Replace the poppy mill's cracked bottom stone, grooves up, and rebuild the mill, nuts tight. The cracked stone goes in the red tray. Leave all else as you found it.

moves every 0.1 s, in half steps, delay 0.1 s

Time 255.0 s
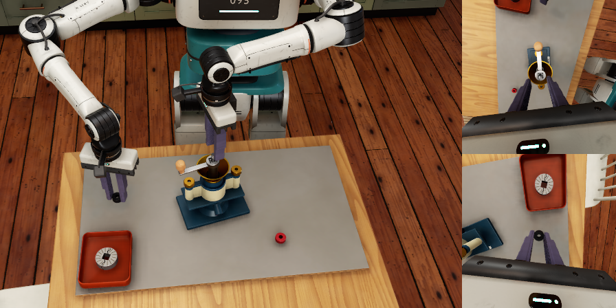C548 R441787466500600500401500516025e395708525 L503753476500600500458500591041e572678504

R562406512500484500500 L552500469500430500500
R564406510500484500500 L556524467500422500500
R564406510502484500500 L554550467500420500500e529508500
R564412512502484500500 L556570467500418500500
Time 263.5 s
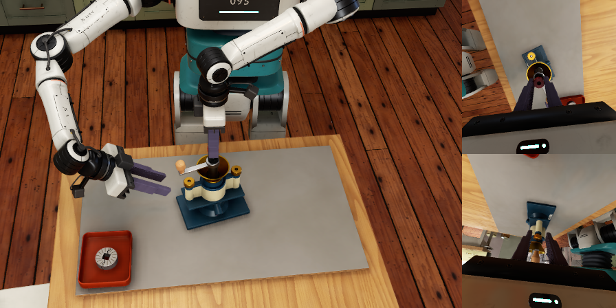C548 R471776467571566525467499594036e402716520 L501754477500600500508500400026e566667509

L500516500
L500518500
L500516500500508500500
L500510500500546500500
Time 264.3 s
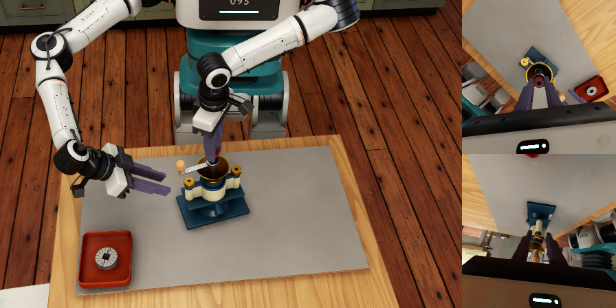C548 R471776467571566525467500594036e402716520 L501758477500600500461500408026e567671507

L500504498500610502500
L500504500500610502500
L500504500500610500500
L500504500500608500500
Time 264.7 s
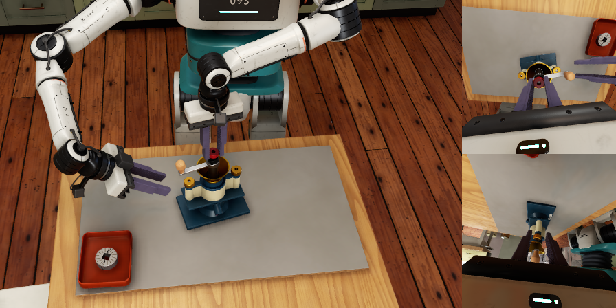C548 R471776467571566525467499594036e402716520 L501758477500600500403500477026e569676505

L500504500500608502500
L500504500500610500500
L500504500500610500500e503512495
L500504500500610500500
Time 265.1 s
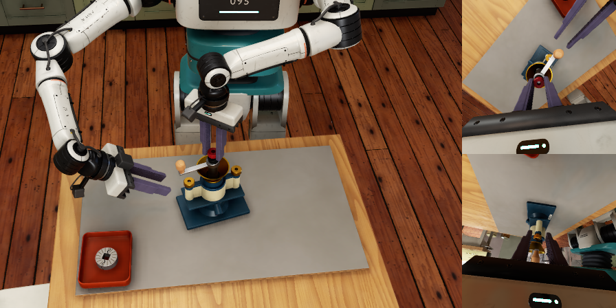C548 R471776467571566525467499594036e402716520 L501758477500600500417500556026e570680503

L500504500500610500500
L500504500502610500500
L500502500500610500500
L500502500500610500500
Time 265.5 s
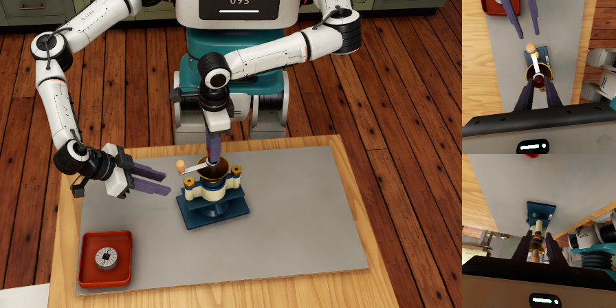C548 R471776467571566525467500594036e402716520 L501758477500600499486500599026e571683503

L500502498502608500500
L500502498500608500500
L500502498500608500500
L500502498500608500500
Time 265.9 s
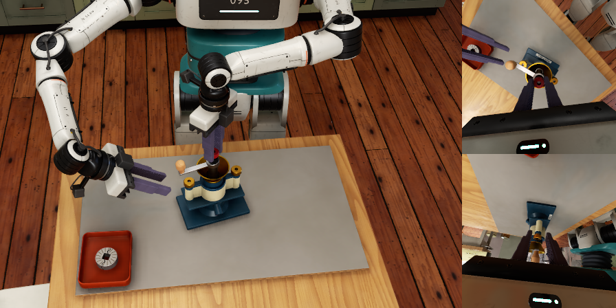C548 R471776467571566525467499594036e402716520 L501758477500600500564500577026e572686502

L500502498500608500500
L500502498500608500500
L500502498500608500500
L500502498500608500500e500504500
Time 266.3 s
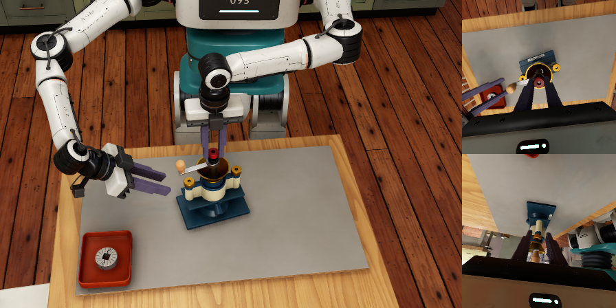C548 R471776467571566525467500594036e402716520 L501758477500600500600500505026e572689501

L500502498500608500500
L500502498498608500500
L500502498498600500500
L500502498500562500500
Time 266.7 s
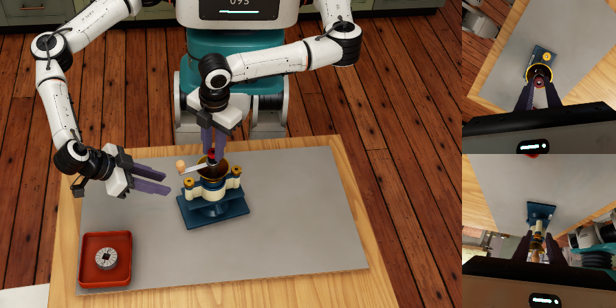C548 R471776467571566525467499594036e402716520 L501758477500600500572500430026e572690501

hold
hold
hold
R506506501 L500502498498502500510
R513514505500502498500 L500502498498496500500
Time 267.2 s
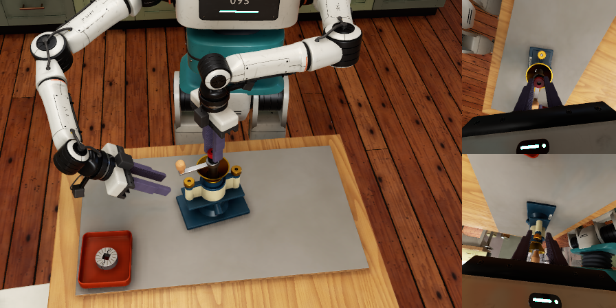C548 R471776467571566525467500594036e402716520 L501758477500600500558500418026e572691501

R527526510 L500502498500458500500
R536534512500500500500 L498502500500416500500
R542540515 L500500500500398500500
R545542516 L500500500500394500500
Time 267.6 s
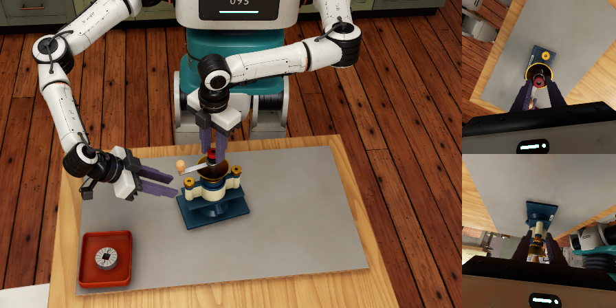C548 R477781468571566524468500595036e403719520 L501759477500600500580500441036e572690501

R538536514 L500500500500394500500e499484502
R529528512 L500500500500394500500
R520520508 L500498500500394500500
R513514505500500500464 L500500502500396500500
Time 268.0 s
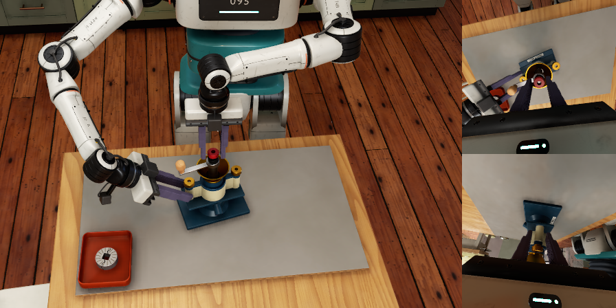C548 R485789472571566525467500595036e405723519 L501759477500600500598500518036e572688502

R509506502 L500500500500396500500
L500500500500394500500
L500500500500394500500
L500500500500394500500
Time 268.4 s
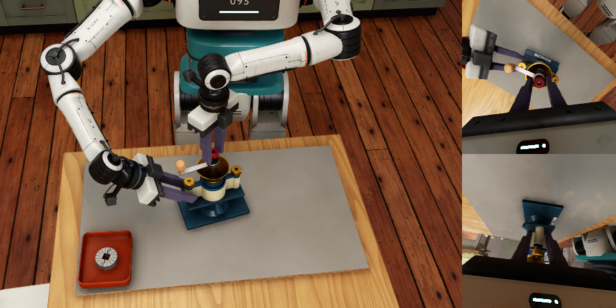C548 R488791472571566525467500595036e406724519 L501759477500600500555500583036e572686502

L500500500500394500500
L500500500500396500500
L500500500500396500500
L500500500500394500500e497480505
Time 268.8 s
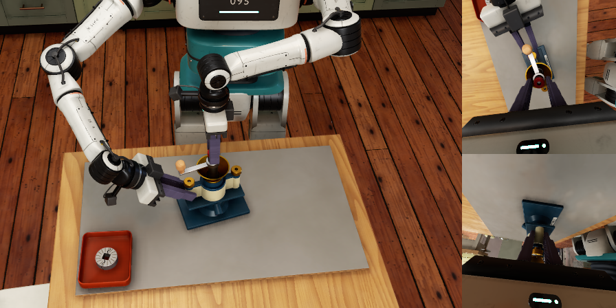C548 R488791472571566525467500594022e406724519 L501759477500600500478500597036e571684502

L500500500500394500500
L498500500498396500500
L500500500500396500500
L500500498500394500500
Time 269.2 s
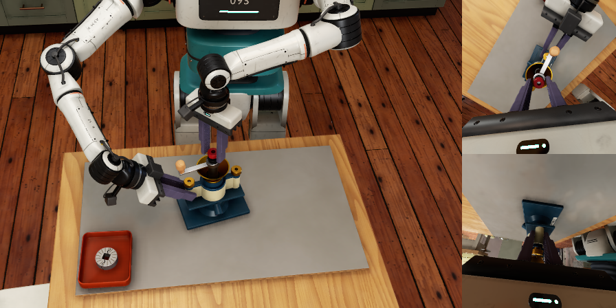C548 R488791472571566525467500594022e406724519 L501759477500600500414500551036e570680503

L500500498500394500500
L500500500500396500500
L500500500500396500500
L500500502500394500500
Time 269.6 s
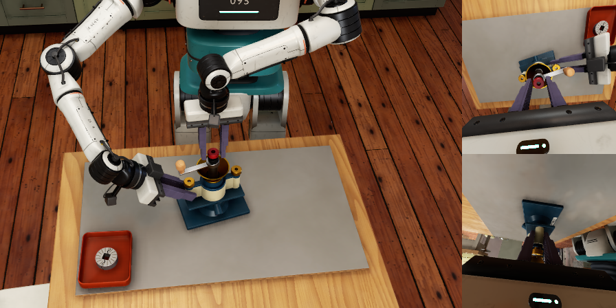C548 R488791472571566525467500594022e406724519 L501759477500600500404500473036e569677504

L500498500500394500500
L500500500500394500500e488474511
L500500500500396500500
L500500500500402500464
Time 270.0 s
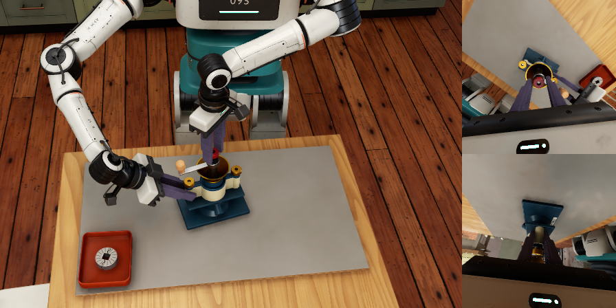C548 R488791472571566525467500594022e406724519 L501759477500600500453500412036e568672506

L500500500500434500500
L500500500500472500500
hold
L500500500500506500500
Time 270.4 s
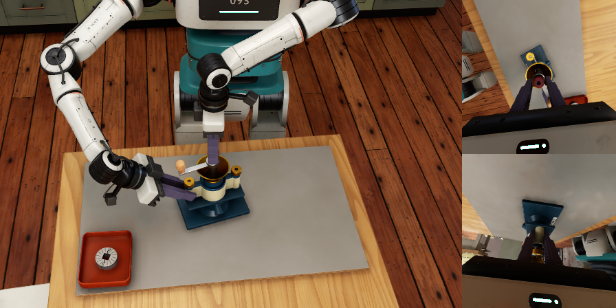C548 R488791472571566525467500594022e406724519 L501759477500600500502500400028e566669508

L502500500500546500500
L500500500500588500500
L500500500500604500500
L500500498500606500500
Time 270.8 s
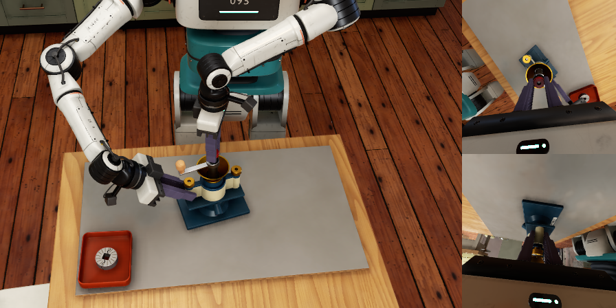C548 R488791472571566525467500594022e406724519 L501759477500600500468500405026e567671507

L500500498500608500500
L500500498500608500500
L500500498500608500500
L500500498500608500500
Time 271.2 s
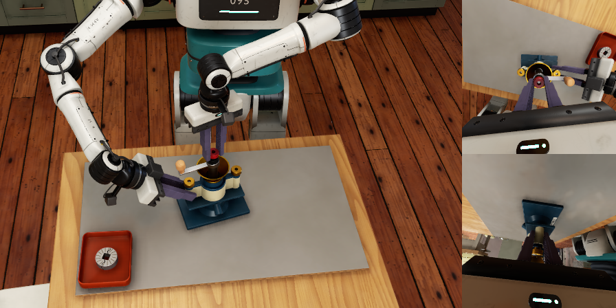C548 R488791472571566525467500594022e406724519 L501759477500600500409500459026e569676505

L500500498500608500500
L500500498500608500500
L500500498500608500500
L500500498500606500500
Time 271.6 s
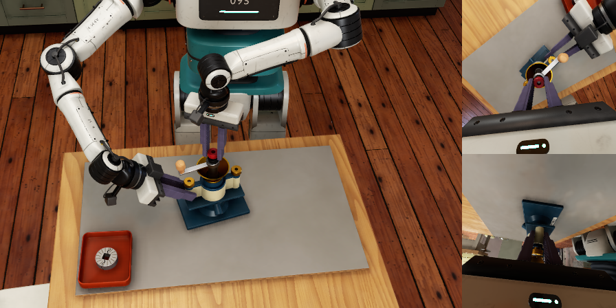C548 R488791472571566525467500594022e406724519 L501759477500600500408500540026e571680503

L500500498500606500500
L500500498500608500500e500508498
L498500499500608500500
L498500499498608500500
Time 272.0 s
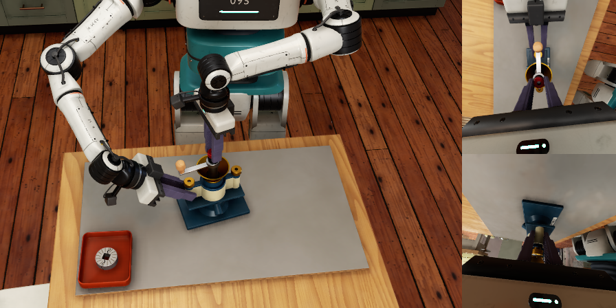C548 R488791472571566525467500594022e406724519 L501759477500600500467500594026e571683502

L498500499500608500500
L498500499500608500500
L498500499500608500500
L498500500500608500500
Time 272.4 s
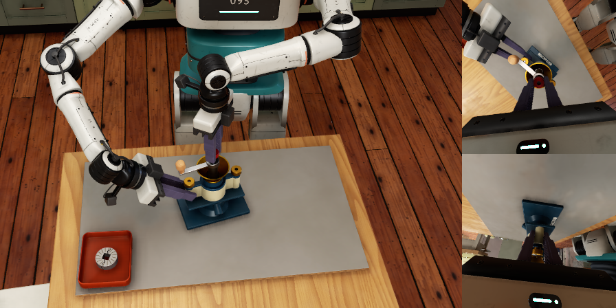C548 R488791472571566525467500594022e406724519 L501759477500600500547500588026e572686502

L498500500500608500500
L498500500500608500500
L498500500500608500500
L498500500500608500500
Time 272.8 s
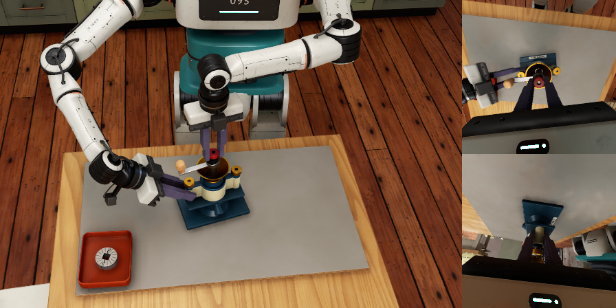C548 R488791472571566525467500594022e406724519 L501759477500600500597500525026e572689501

L500500500500608500500
L500500500500608500500e502502500
L500500500500608500500
L500500500500600500500
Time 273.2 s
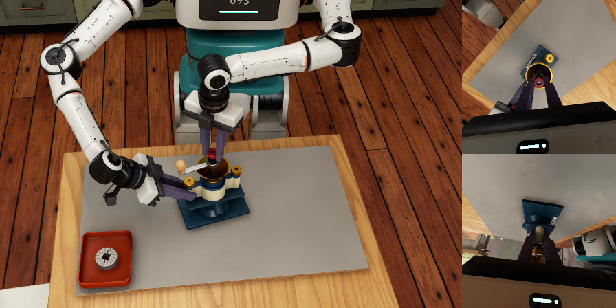C548 R488791472571566525467500594022e406724519 L501759477500600500584500445026e572690501

L500500500500562500500
hold
L500500500500504500500
hold
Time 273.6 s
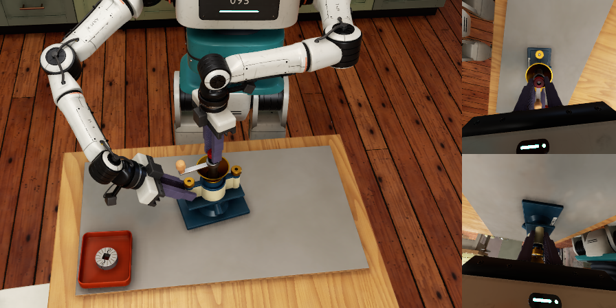C548 R488791472571566525467500594022e406724519 L501759477500600500549500413026e572691501

hold
L500500500500500500510
L500500500500496500500
L500500500500458500500
L500500500500414500500
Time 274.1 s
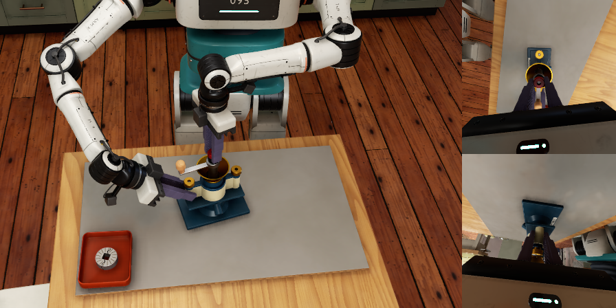C548 R488791472571566525467500594022e406724519 L501759477500600500549500413028e572691501

L500500500500396500500
L500500500500394500500
L500500500500392500500
L500500500500392500500e499486502
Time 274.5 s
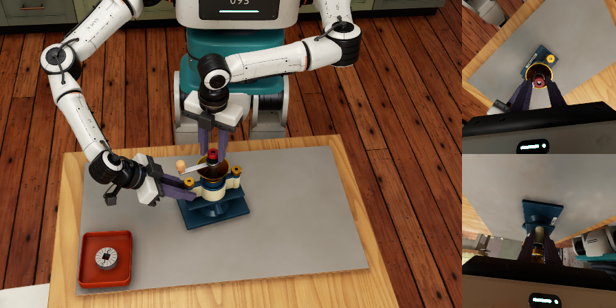C548 R488791472571566525467500594022e406724519 L501759477500600500595500467036e572690501

L500500500500392502500
L500500500500392502500
L502500500500394500500
L500500500500394500500
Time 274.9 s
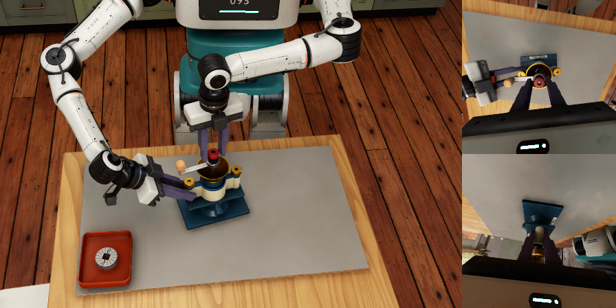C548 R488791472571566525467500594022e406724519 L501759477500600500588500548036e572687502

L500500500500392500500
L500500500500392500500
L500500500500394500500
L500500500500394500500e497480505
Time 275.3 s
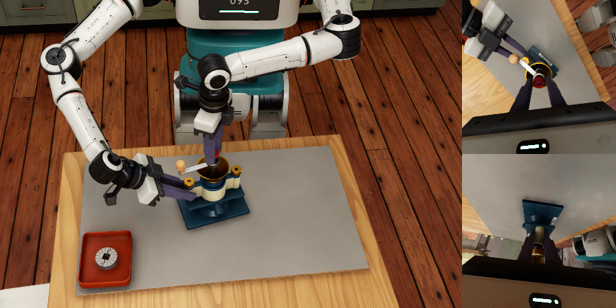C548 R488791472571566525467500594022e406724519 L501759477500600500524500597036e572686502

L500500500500392500500
L498500500500392502500
L500500500500392500500
L500500498500394500500
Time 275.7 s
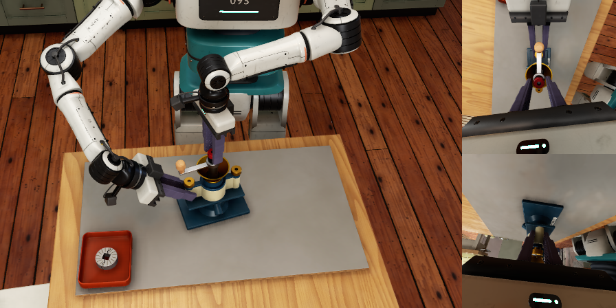C548 R488791472571566525467500594022e406724519 L501759477500600500445500584036e571682503

L500500500500394500500
L500500500500392500500
L500500500500392500500
L500500500500394500500
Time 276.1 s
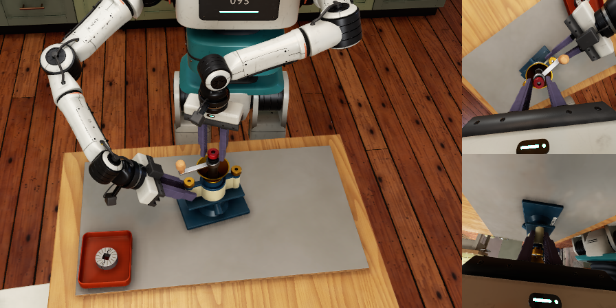C548 R488791472571566525467500594022e406724519 L501759477500600500401500517036e570679504

L500500500500394500500
L500500500500392500500
L500500500500392500500
L500500500500394500500e488474511
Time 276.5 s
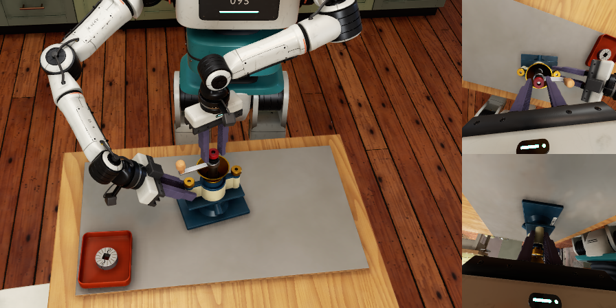C548 R488791472571566525467500594022e406724519 L501759477499600500421500439036e569676505

L500500500500394500500
L500498500500398500464
L500500500502434500500
L500500500502472500500
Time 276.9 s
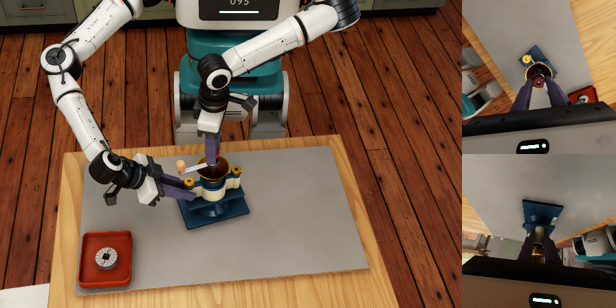C548 R488791472571566525467500594022e406724519 L501759477499600499489499401036e567670507

L500500500500492500500
L500500498498506500500
L500500500500546500500
L500500500500588500500
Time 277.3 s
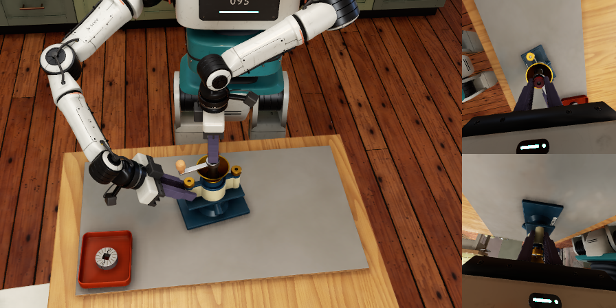C548 R488791472571566525467500594022e406724519 L501759477500600500500500400026e566670507

L500500500498604500500
L500500498498606500500
L500500498500608500500
L500500498500608500500
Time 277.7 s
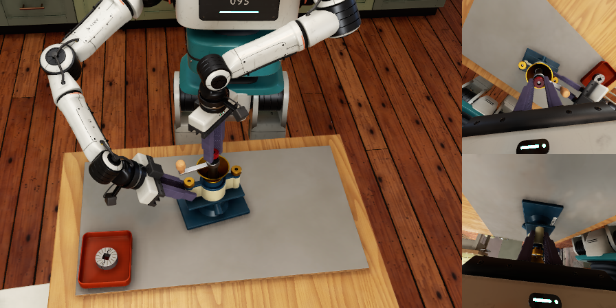C548 R488791472571566525467500594022e406724519 L501759477500600500433500426026e568674505

L500500498498608500500
L500500498500608500500
L500500498500608500500
L500500498500608502500
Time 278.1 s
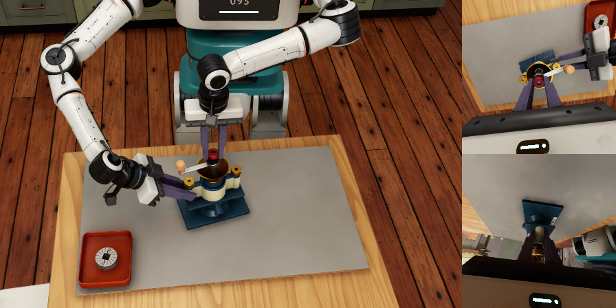C548 R488791472571566525467500594022e406724519 L501759477500600500400500500026e570679504

L500500498500608502500
L500500498500608500500
L500500498500606500500
L500500498500606502500e503508497
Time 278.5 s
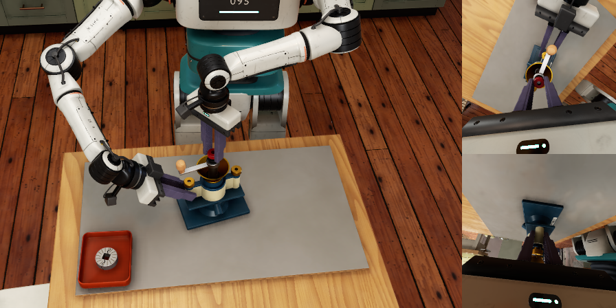C548 R488791472571566525467500594022e406724519 L501759477500600500433500574026e571683503

L498500499500608500500
L498500499500608500500
L498500499500608502500
L498500500500608500500
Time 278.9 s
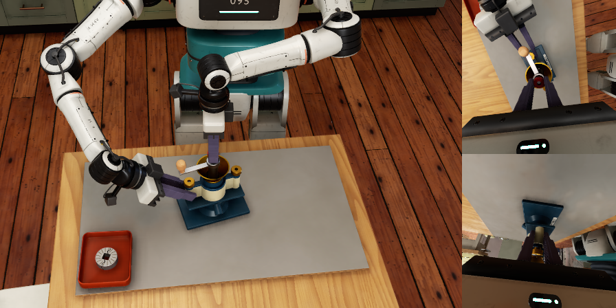C548 R488791472571566525467500594022e406724519 L501759477500600500508500600026e572685502

L498500500500608500500
L498500500502608500500
L498500500500608500500
L498500500500608500500
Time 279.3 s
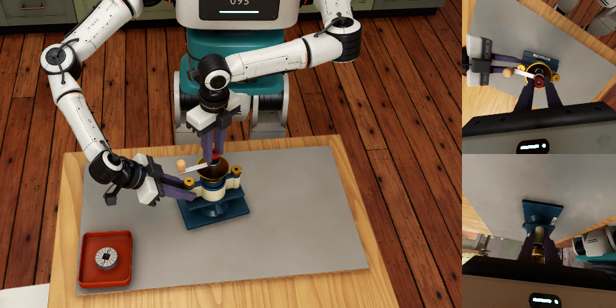C548 R488791472571566525467500594022e406724519 L501759477500600499579500561026e572688502

L500500500502608500500
L500500500500608500500
L500500500500608500500
L500500500500608500500
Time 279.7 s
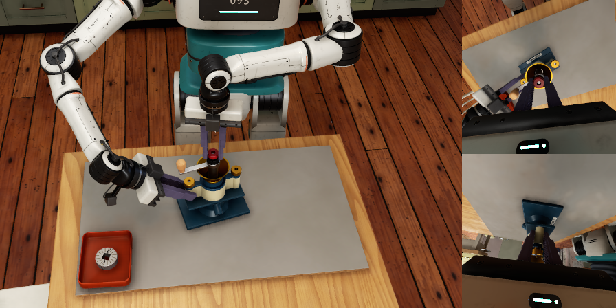C548 R488791472571566525467500594022e406724519 L501759477499600500599500483026e573690501

L500500500500608498500e498500500
L500500500500600498500
L500500500500562500500
L500500500500522500500
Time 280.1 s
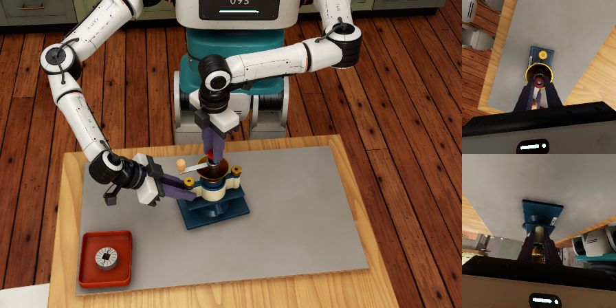C548 R488791472571566525467500594022e406724519 L501759477500600500556500417026e572691501

hold
hold
L500500500500502500510
L500500500500496500500
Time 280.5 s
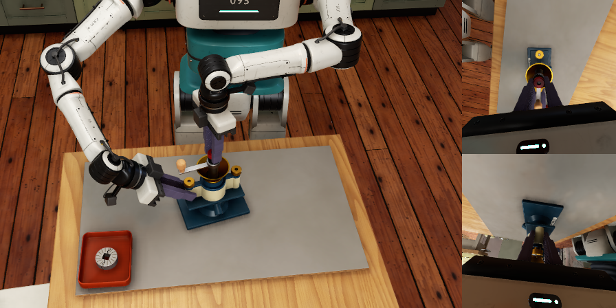C548 R488791472571566525467500594022e406724519 L501759477500600500548500412026e572691501

L500500500500458500500
L500500500500418500500
L500500500500402500500
L500500500500398500500
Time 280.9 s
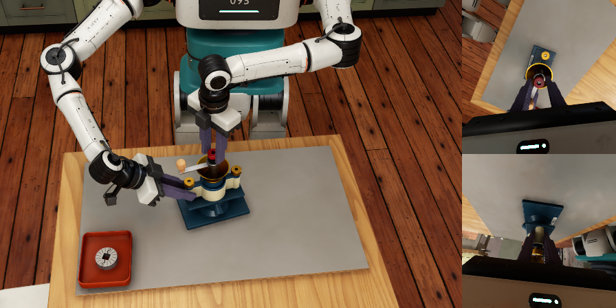C548 R488791472571566525467500594022e406724519 L501759477499600500579500439036e572691501

L500500500500396500500
L500500500500396500500
L500500500500398500500e499486502
L500500500500398500500
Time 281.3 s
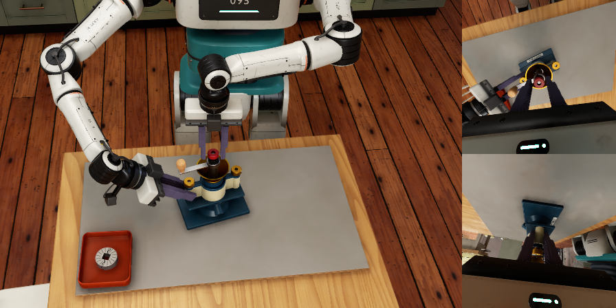C548 R488791472571566525467500594022e406724519 L501759477500600500599500513036e572690501

L500500500500396500500
L500500500500396500500
L500500500500398502500
L500500500500398502500
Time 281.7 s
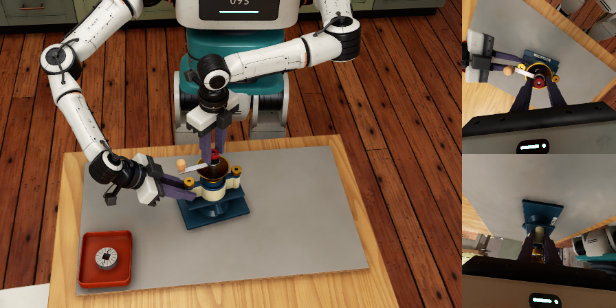C548 R488791472571566525467500594022e406724519 L501759477500600500560500580036e572687502

L502500500500398500500
L500500500500398500500
L498500500500396500500
L500500500500396500500e497480505
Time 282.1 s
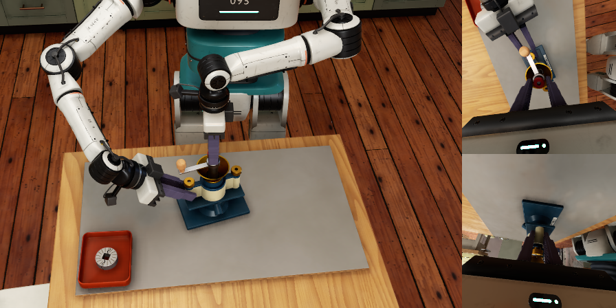C548 R488791472571566525467500594022e406724519 L501759477500600500486500599036e572685502

L500500498500398500500
L500500500500398500500
L500500500500398500500
L500500500500398500500
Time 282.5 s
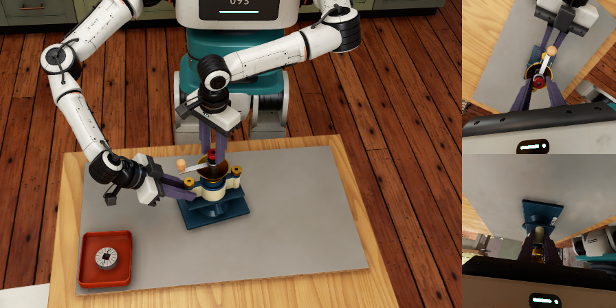C548 R488791472571566525467500594022e406724519 L501759477500600500420500560036e571682503

L500500500500396500500
L500500500500404500464
L500500500500438500500
L500500500500472500500
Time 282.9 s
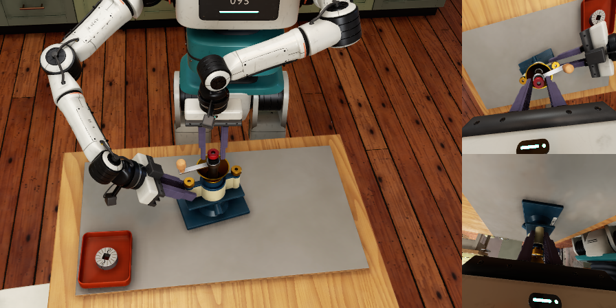C548 R488791472571566525467500594022e406724519 L501759477500600500400500491036e570679504

hold
L500500500500506500500
L500500500500544500500
L500500500500584500500
